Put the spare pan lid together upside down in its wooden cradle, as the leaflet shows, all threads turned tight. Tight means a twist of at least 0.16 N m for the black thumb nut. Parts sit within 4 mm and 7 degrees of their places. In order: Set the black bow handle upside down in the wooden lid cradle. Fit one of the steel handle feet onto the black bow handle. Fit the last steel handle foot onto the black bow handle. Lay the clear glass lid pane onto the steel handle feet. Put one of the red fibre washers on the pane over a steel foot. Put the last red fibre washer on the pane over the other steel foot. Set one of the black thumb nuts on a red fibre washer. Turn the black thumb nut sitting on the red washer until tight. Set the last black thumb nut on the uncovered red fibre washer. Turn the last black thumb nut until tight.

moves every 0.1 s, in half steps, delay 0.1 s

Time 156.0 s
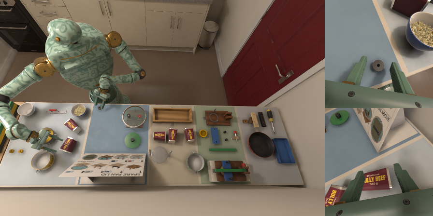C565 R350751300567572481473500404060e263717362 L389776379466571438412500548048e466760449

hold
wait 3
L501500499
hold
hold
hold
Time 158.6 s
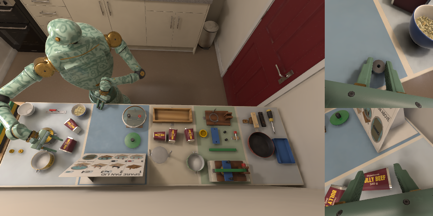C565 R350751300567572481473500404060e263717362 L388781378466570438412500548024e465761451

L516458496500494500500
L540440493500484500500e513484488
L564432487500474500500
L580430483500470500500
L587434482500468500500
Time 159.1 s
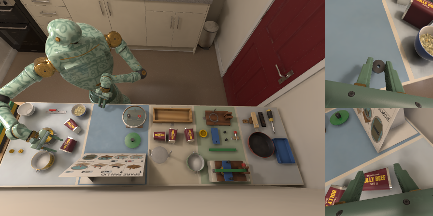C565 R350751300567572481473500404060e263717362 L398768376474570434407500536024e468758448

L594444481500466500500
L600456481501466499500
L604468479500466497500e532474517
L608478478499466499500e529480525
L610488480500468500500e529484531
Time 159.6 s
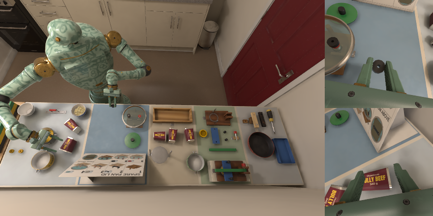C565 R350751300567572481473500404060e263717362 L424756371496571430400500506024e478748449

L610496480500468500500
L608502481500468500500
L608508481499468499500
L604516482499468499500
L598522485500468500500
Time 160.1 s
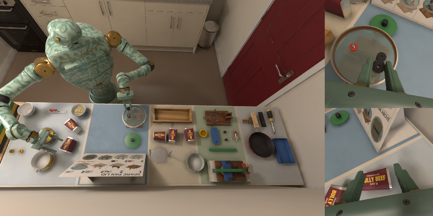C565 R350751300567572481473500404060e263717362 L453756365516571431403500477024e484744457

L574526488500476500500
L548524493499484499500
L523514498499490499500
hold
hold
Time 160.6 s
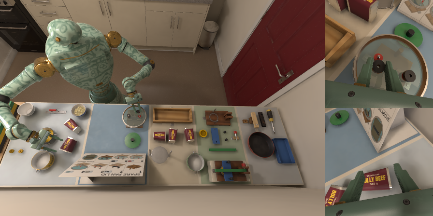C565 R350751300567572481473500404060e263717362 L467762363527571435408500461024e485745460

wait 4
L499498501
hold
hold
hold
L500500497
L502500493
L505500490
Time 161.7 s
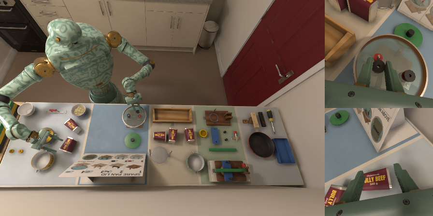C565 R350751300567572481473500404060e263717362 L467762363527571435408500461024e485745460

L505498490
L505498490
L505500490
L505500490
L505500490
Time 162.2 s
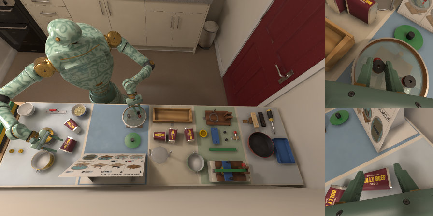C565 R350751300567572481473500404060e263717362 L468762360527571435408500461024e484745458

L505500490
L505500490
L503500492
L503502494
L502504496
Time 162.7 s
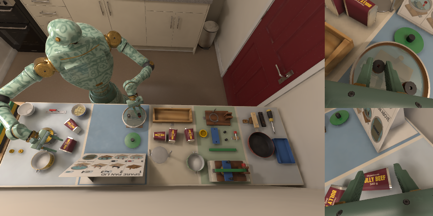C565 R350751300567572481473500404060e263717362 L470762358527571435408500461024e484744456

L500506497
L500510500
L501510501
L500510503
hold
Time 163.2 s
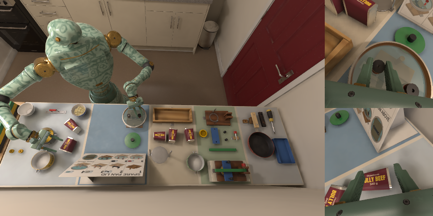C565 R350751300567572481473500404060e263717362 L470764357527570435408500461024e483745456

hold
L500500500501500499515
L500500500503500500500
L500500500514500506500
L499502501527498511500
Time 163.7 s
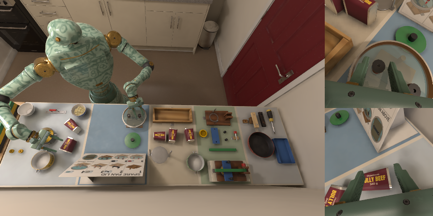C565 R350751300567572481473500404060e263717362 L470765357528571435408500461039e483745456

L499502501532494514500
L497502503533490515500e487478451
L498500504532482517500
L498500504532476517500
L500500503531466518500
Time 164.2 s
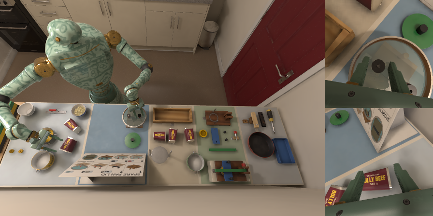C565 R350751300567572481472500404060e263717362 L470766357521588458411500454039e481739445

L500502503529456519500
L500500506528444524500
L497500506525432526500
L498498504519416529500
L497500503515402530500
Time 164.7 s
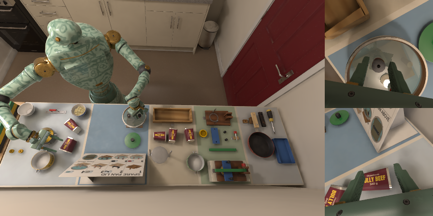C565 R350751300567572481472500404060e263717362 L470767358512599491440500420039e477729432

L499498501506394521500
L499498501501390507500
L500498503500390500500
L499498501500390500500
L500500500500390500500
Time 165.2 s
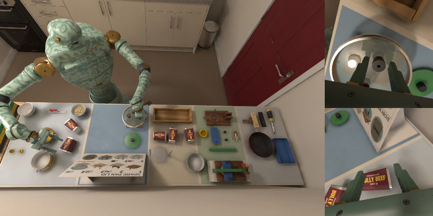C565 R350751300567572481473500404060e263717362 L469767358500600500530500405039e477722430

L500500500500390500500
L499500501500390500500
L499498501500390500500
L500498500501390501500
L501498501500390500500
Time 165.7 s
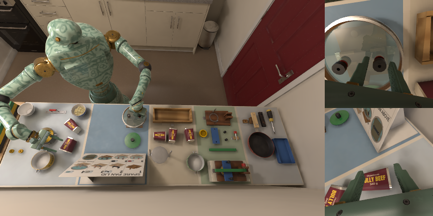C565 R350751300567572481473500404060e263717362 L469767358500600500594500465039e479717430

L500498503500390500500e504488502
L500498503500390500500
L500500500500390500500
L500498500500390500500
L499498501500390500500
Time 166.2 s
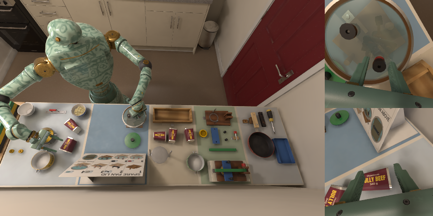C565 R350751300567572481473500404060e263717362 L469767358501600500573499568039e480712430

L500498500500390500500
L499500501500390500500
L499498501499396501500
L501498501499434501500
L501498501500476500500
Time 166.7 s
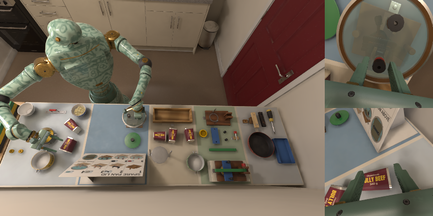C565 R350751300567572481473500404060e263717362 L469767358501600500491500600039e480707430

hold
hold
L501500501500516500480
L503500503500536500500
L503500503500566500500
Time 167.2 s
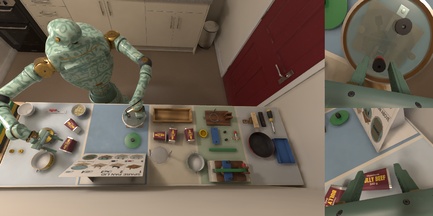C565 R350751300567572481473500404060e263717362 L469767358501600500476500597028e480706430

L501500501500592500500
L501500501500604500500
L501500501500606500500
L501500501500606500500
L501500501500606500500
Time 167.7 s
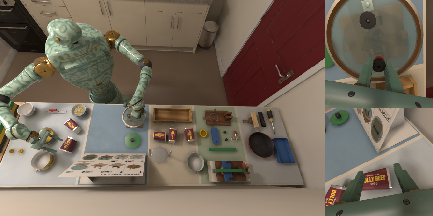C565 R350751300567572481473500404060e263717362 L469767358500600500552500585023e480711430

L501500501500606500500
L501500501500606500500
L501500501500606500500
L500500500500606500500
L500500500500606500500
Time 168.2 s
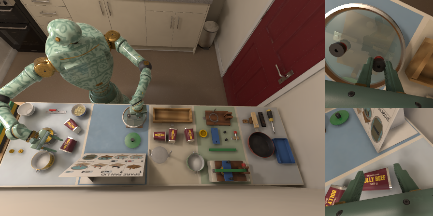C565 R350751300567572481473500404060e263717362 L470767358500600500600500505023e479716430

L499500501500606500500
L500500503500606500500
L500500503500608500500
L499500501500608500500
L500500500500606500500
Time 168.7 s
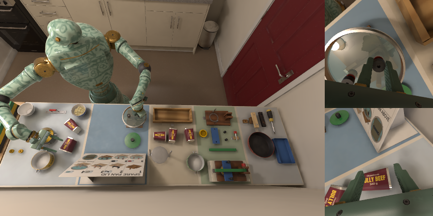C565 R350751300567572481473500404060e263717362 L470767358500600500560500420023e478721430

L499500501500606500500
L499500501499606501500
L499500501499606501500
L499500501500606500500
L499500501500606500500
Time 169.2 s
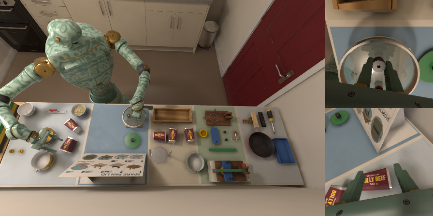C565 R350751300567572481473500404060e263717362 L470767358500600500468500405023e476725429

L499500501500606500500
L499500501500606500500e486522497
L500500500500606500500
L500500500500608500500
L500500500499608501500
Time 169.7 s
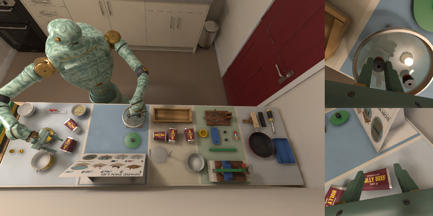C565 R350751300567572481473500404060e263717362 L469767358500600500404500472023e473730428

L499500501499606501500
L499500501500598500500
L499500501500562500500
L500500500500524500500
hold
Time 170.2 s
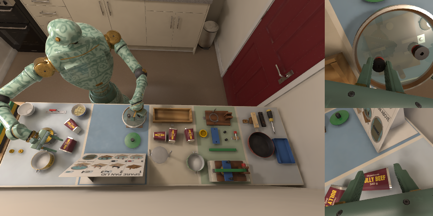C565 R350751300567572481473500404060e263717362 L469767358501600500414500552023e471733428

hold
hold
hold
L500500503499456501511
L500500503500410500500
L500500500500390500500e508490503
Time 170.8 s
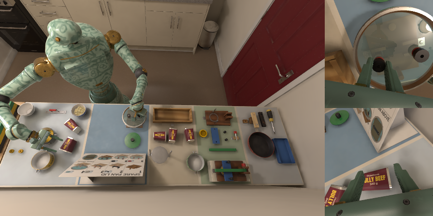C565 R350751300567572481473500404060e263717362 L469767358500600500411500546023e471732428

L500498500500392500500
L500498500500390500500
L501498501500390500500
L500498503500390500500
L500498503500390500500
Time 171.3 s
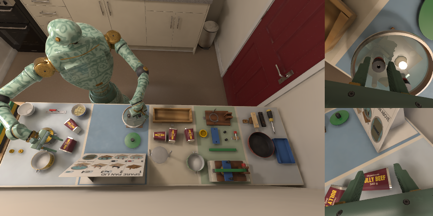C565 R350751300567572481473500404060e263717362 L470767358500600500419500441034e474728429

L500498500500390500500
L500500500500390500500
L501500501500390500500
L500498503500390500500e506488500
L499498501500390500500
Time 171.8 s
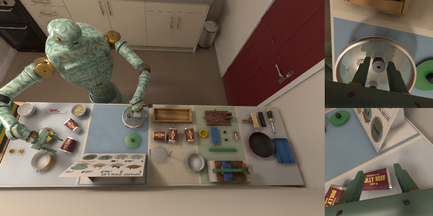C565 R350751300567572481473500404060e263717362 L470767358501600500507500400034e477724430

L500498500500390500500
L501498501500390500500
L501498501500392500500
L499500501500392500500
L499498501500390500500
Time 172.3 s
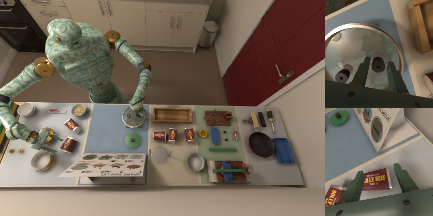C565 R350751300567572481473500404060e263717362 L470767358501600500588499452034e479719430

L499498501501390501500
L500498500500390500500
L500500500500390500500
L501498501500390500500
L500498503500390500500
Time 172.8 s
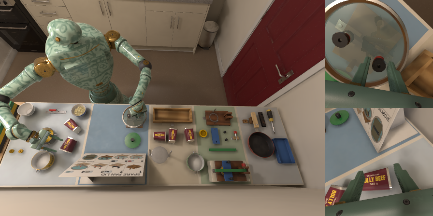C565 R350751300567572481473500404060e263717362 L470767358501600500592499540034e479714430

L499498501500390500500
L500498500500390500500
L500500500500390500500
L501498501500390500500
L500498503500406500485
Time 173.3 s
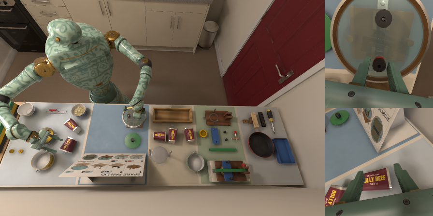C565 R350751300567572481473500404060e263717362 L470767358500600501505499600034e480708430

L499498501500482500500
L499500501500564500500
L499500501499606501500
L499500501499616501500
L499500501500616500495
